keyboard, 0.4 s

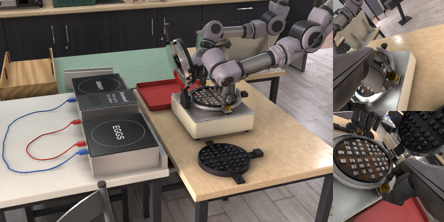R 151 617 1503, 0 100 0, -56 0 -83, 10, tips 13 28 124, 22 61 124, 5 44 71, -11 40 63, -27 37 57. L 222 617 1281, 0 100 -1, -47 -1 -88, 8, tips 13 -30 124, 22 -64 125, 5 -43 72, -11 -40 64, -27 -38 57. Base. Camera 747, 0 45 89, 100 0 0

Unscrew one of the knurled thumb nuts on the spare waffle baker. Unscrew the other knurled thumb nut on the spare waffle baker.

R> d1 s2 q47 x10 thumb 0 1 0 index 1 -1 0 middle 0 0 -4 ring 0 0 -3 little 0 0 -3 L> s3 q48 x8 thumb 2 1 0 index 0 -1 0 middle 0 0 -4 ring 0 0 -4 little 0 0 -2
